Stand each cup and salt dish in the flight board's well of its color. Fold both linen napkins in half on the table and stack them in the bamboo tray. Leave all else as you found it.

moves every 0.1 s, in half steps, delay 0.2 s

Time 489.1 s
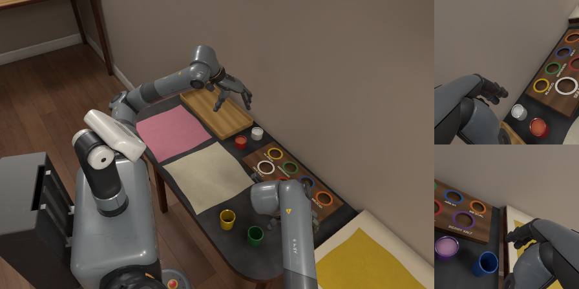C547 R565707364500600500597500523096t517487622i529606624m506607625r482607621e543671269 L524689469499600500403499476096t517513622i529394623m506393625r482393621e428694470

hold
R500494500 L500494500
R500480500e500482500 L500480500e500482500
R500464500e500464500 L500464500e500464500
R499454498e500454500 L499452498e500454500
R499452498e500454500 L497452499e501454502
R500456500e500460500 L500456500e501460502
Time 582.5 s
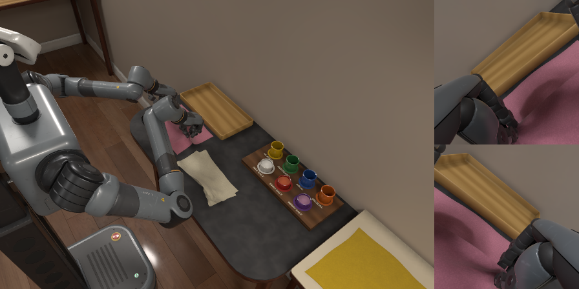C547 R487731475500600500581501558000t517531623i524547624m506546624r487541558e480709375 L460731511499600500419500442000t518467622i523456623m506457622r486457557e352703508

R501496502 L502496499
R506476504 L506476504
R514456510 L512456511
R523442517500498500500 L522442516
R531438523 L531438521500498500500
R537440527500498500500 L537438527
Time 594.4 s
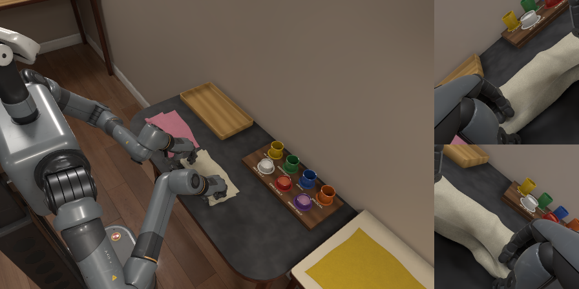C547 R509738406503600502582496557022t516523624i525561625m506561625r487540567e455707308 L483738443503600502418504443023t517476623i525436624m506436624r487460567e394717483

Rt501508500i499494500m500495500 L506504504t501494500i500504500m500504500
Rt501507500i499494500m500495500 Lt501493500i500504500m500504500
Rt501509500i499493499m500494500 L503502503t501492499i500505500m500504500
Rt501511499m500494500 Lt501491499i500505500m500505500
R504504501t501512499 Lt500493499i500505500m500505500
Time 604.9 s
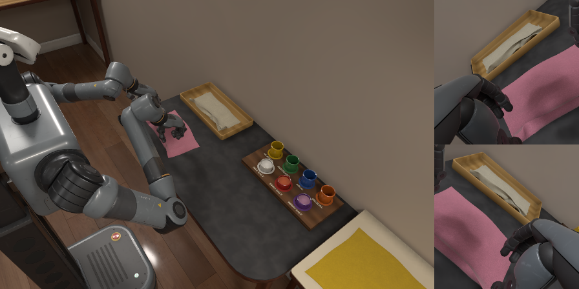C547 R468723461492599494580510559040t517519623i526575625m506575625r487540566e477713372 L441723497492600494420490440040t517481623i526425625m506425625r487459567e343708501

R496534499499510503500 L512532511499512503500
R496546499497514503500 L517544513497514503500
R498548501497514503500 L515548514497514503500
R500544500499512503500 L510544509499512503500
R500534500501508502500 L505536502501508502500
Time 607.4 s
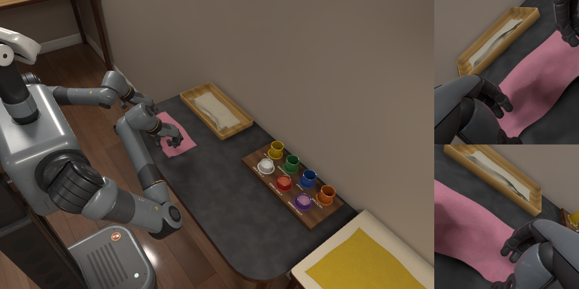C547 R464733460492600496587509549040t517519623i526575625m506575625r487540566e473717370 L436733496492600496413491451040t517481623i526426625m506425625r487459567e332707497

R496506499504494494500 L497508499502494495500e495528468
R490514497507488489500 L495516498507488489500e488548441
R487518494508484487500 L492518496510484486500e480540441
R490520495508484487500 L492518496511484488500e477520457
R495520498506490492500 L497520499506490492500
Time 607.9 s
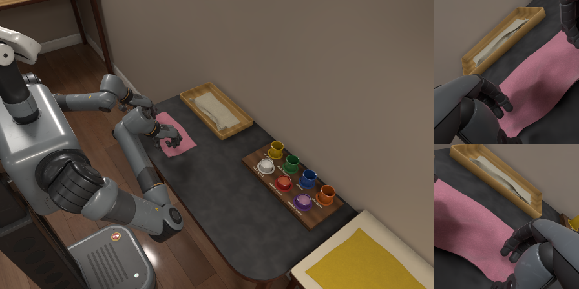C547 R463734459498600499584503554040t517519623i526575625m506575625r487540566e473717367 L436735496498600498416497446040t517481623i526425625m506425625r487459567e331712491

R500518500t500503500i500497500m500497500 L500520500t500498500i500503500m500503500
R503512501t500505500i500495500m500494500 L501512502t500496500i500505500m500505500
R503504503 L503504503i500505500m500505500
R506504504i500495500m500494500 L506504504t500496500i500505500m500505500
R508504506t500505500i500495500m500494500 L506506506t500495500i500505500m500505500
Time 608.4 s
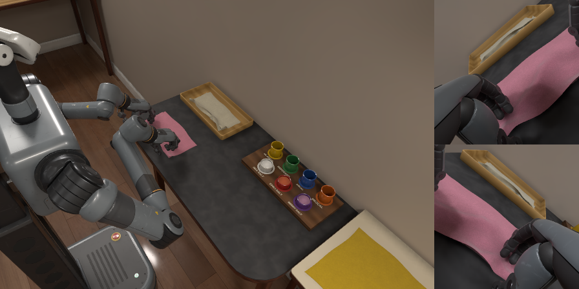C547 R462738459503600502580497559035t517520623i526571625m506571625r487540566e474716363 L435738495503600502419503441036t517481623i526429625m506428625r487459567e327715484

R508504506i500495500m500494500 L506506506i500505500m500505500
R508504506t500506500i500495500m500494500 L506506506t500493500i499505500m500505500
R508504506t500506500i500495500m500494500 L507506508i499505500m500505500
R508504506t500507500i500495500m500494500 L507506508t500492500i499506500m500505500
R508506506t501508500i500495500m500494500 L506506506t500491499i499506500m500505500
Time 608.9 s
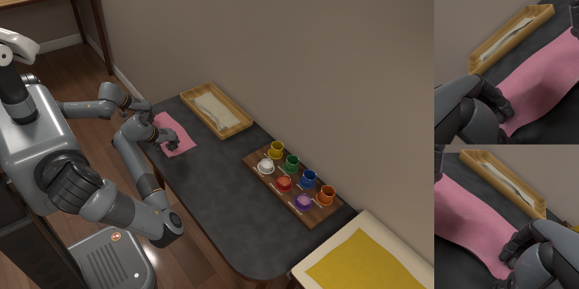C547 R463738460503600502581497559025t516522624i525564625m506562625r487540566e475716363 L436738496503600502419503441029t516482624i525437625m506436625r487459567e329715485

R508506506t501508499i500495500m500494499 L506506506t500490499i499506500m500505500
R508506506t501510499i500495500m500494499 L508506506t501490499i499506500m500505500
R508506506t501510499i499495500m500494500 L508506506t501491500i499506500m500505500
Rt501509499i499494500 Lt501491499i499507499m500505500
R505504502t501509499i499494500m500496500 L504506505t501490500i499506499m500505500
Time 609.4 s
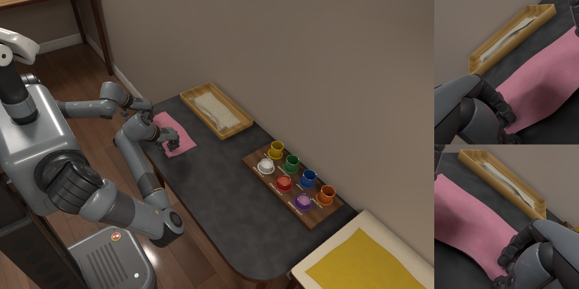C547 R465738461502600502581497559013t516526624i524557625m506553624r487540566e475716364 L438738497503600502419503441017t516477624i524445625m506443625r487459567e330716486

Rt500509499i499494499 Lt501489499m500506500
L503504503t501489499m500505500
R503502501t500507500i500497499 Lt501486499
Rt500508500 Lt501489499
R503500501t500509499 L501500502t500489499
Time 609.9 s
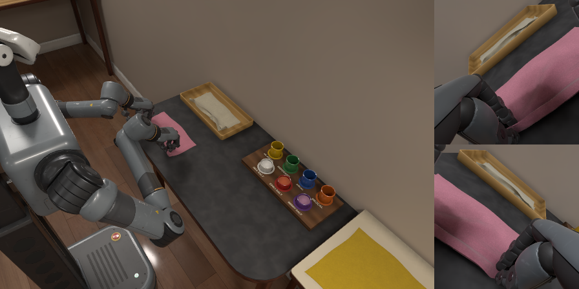C547 R465738461503600502581497559000t516534624i524549624m506548625r487540566e475716364 L438738497503600502419503441001t516470625i523453624m506452625r487459567e330716486

R504496501t500511499 L501496502t500492498i500501500m500501499
R505486502t501508498m500497499 L503488503t501488497i500504499m500504498r500500499
R503478503t502513495i500495498m500495497r500501499 L503480503t502483495i499507498m500506497r500500497
R503472501t502517494i499491497m500493496r500500497 L503472501t502481494i499508497m500507497
R503472501t502517494m500493496r500500497 L503472501m500507496r500500497
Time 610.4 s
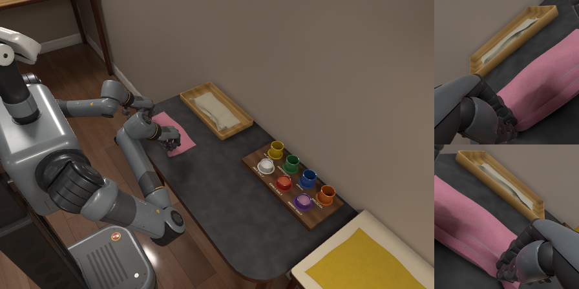C547 R466737461503600502581497559000t516540625i524550625m506549625r487540566e475716364 L439737498503600502419503441000t516465625i524451624m506452625r487459567e331716487

R501480502r500500497 L503480501r500500497
Rr500500497 Lr500500497
R500500500t501501499i500501500m500504500 Lr500500497
Rr500501500 Lr500500497
Rr500500503
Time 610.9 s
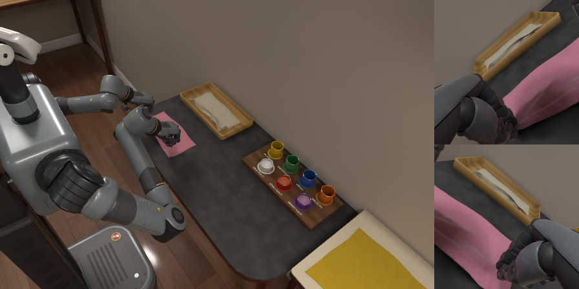C547 R466731462503600502581497559000t516541624i524550625m506547624r487540561e476715367 L439731498503600502419503441000t516465625i524451624m506453625r487459561e333715488

Rt501506499i500498499m500499500r500500503 Lr500499497
Rt501506499
Rt501505499m500499500
Rt500503499i500499499 Lr500499499
Rt500502499m500500499r500500501
hold
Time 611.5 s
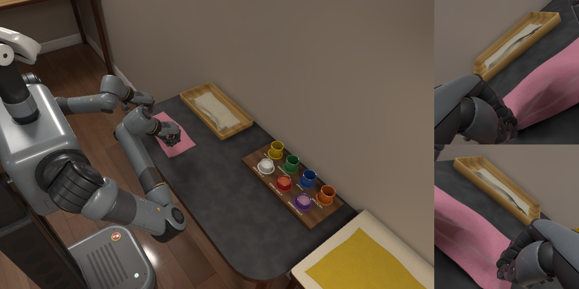C547 R466731462503600502581497559000t517541624i524552625m506550625r487540564e476715367 L439731498503600502419503441000t516465625i524451624m506453625r487458557e333715488

Rt501504499i500497500r500500501
Rm500499500
R499500498t500499500i500502500m500504501
R497502497t500487500i501513500m500514501r500500501
R494504496t501481500i502519500m500522501r500500502
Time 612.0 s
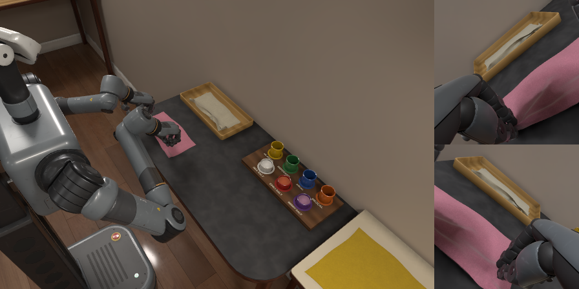C547 R466731462503600502581497559000t516541624i524553626m506551624r487540565e476715366 L439731498503600502419503441000t516465625i524451624m506453625r486458556e333715488

R492506494t500480500i502519500m500519500
R494508494i501512499
R494510496499500503500e502498495
R495512498
R497514497
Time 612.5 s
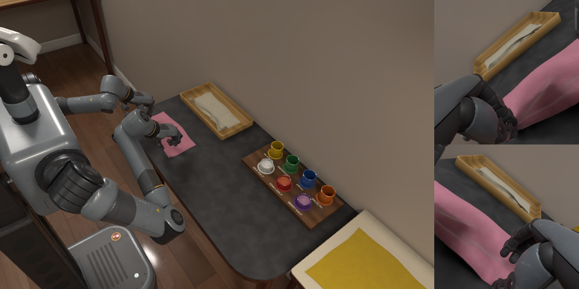C547 R465733460503600502581497559038t516520624i526574625m506575625r487540567e475716365 L439731498503600502419503441000t516465625i524451624m506453625r486458556e333715488

R497516497
R497516499
R500514500
R500512500
R500510500
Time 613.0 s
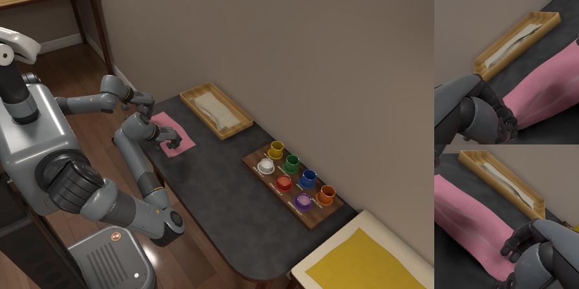C547 R464737460502600501581498559040t516519624i526575625m506575625r487540567e475716364 L439731498503600502419503441000t516465625i524451624m506453625r486458556e333715488

R500508500
R502508499
R502508499498500501500
Rt501500499
R500508500
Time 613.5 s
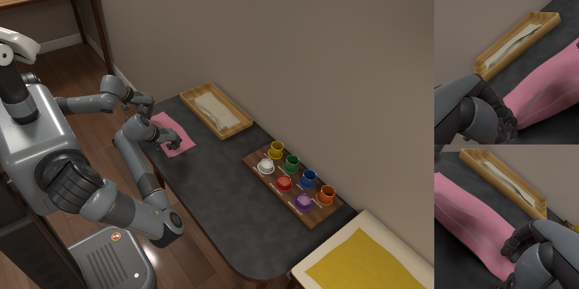C547 R464738460501600501581498559040t516518624i526575625m506575625r487540567e475716363 L439731498503600502419503441000t516465625i524451624m506453625r486458556e333715488

R500508500
hold
Rt501502500i500498500m500498500
R503508501t501504500i500496500m500495500
R505508502t500504501i500496500
R506508504i500496500m500495500
R508508504t500506500i500496500m500495500
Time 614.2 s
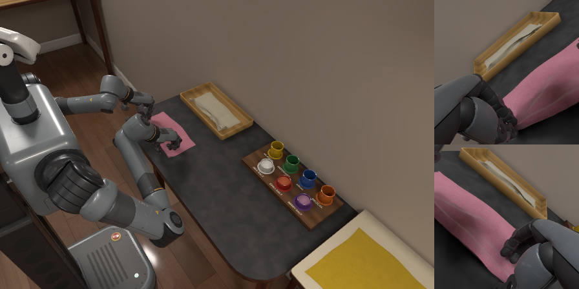C547 R464738460501600501581498559039t516517623i526573625m506572624r487540567e475716364 L439731498503600502419503441000t516465625i524451624m506453625r486458556e333715488

R508508504i500496500m500495500
R510508505t501508499i500496500m500495500
R510508505i500496500m500495500
R510508505i500496500m500495500
R508508506t501508500i500496500m500495500
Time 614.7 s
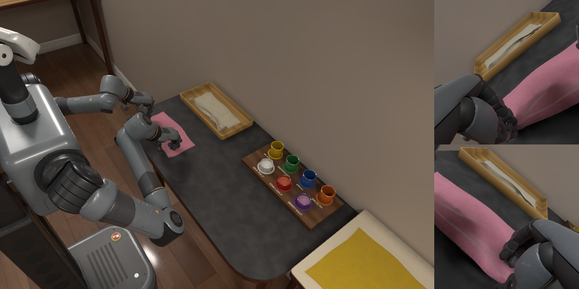C547 R465738461501600500581499559033t516516624i525566624m506565624r487540567e475716364 L439731498503600502419503441000t516465625i524451624m506453625r486458556e333715488

R508508506i500496500m500495500
R510508505t501509500i500496500m500495500
R510508505t501511499i500496500m500495500
R510508505t501512499i500496500m500495500
R510510505t501513499i500496500m500495500
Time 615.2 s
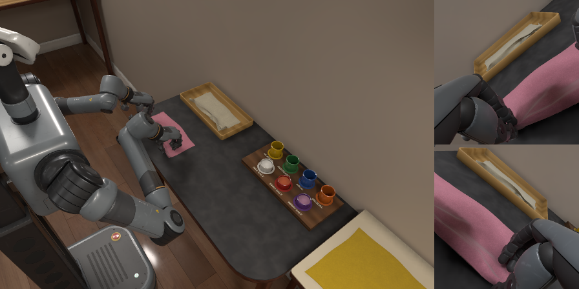C547 R466738462501600500580499559027t516516624i525561624m506558624r487540567e475716365 L439731498503600502419503441000t516465625i524451624m506453625r486458556e333715488

R510508505t501513499i500496500m500495500
R510508505i500495500m500495500
R508508506t501513499i500495500m500496500
R508508506i500495500m500497500
R508506504t501513499i500495499
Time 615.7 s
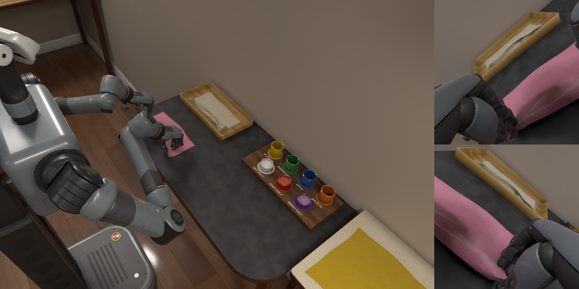C547 R468738463501600500581499559014t516521625i524553625m506549625r487540567e475715365 L439731498503600502419503441000t516465625i524451624m506453625r486458556e333715488

R508504504t501513499
R506502504t501512499
Rt501511499
R503500501t501508498i500500501m500499499
R502500499t501513496i500496499m500497498r500500498
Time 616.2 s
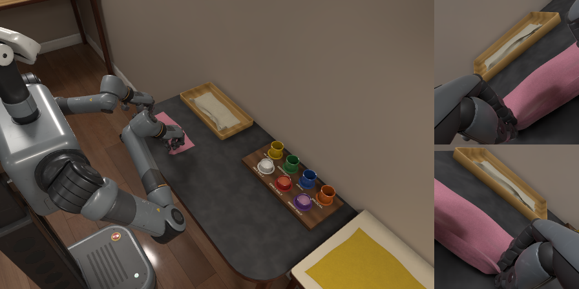C547 R469738464501600500581499559001t516530625i524549624m506547625r487540567e476715366 L439731498503600502419503441000t516465625i524451624m506453625r486458556e333715488

R502498499t502517495i499493498m500494497r500500497
R503494501t502518494i499492497m500493496r500500497
R503486501r500500497
R501480502r500500497
R503474501r500500497
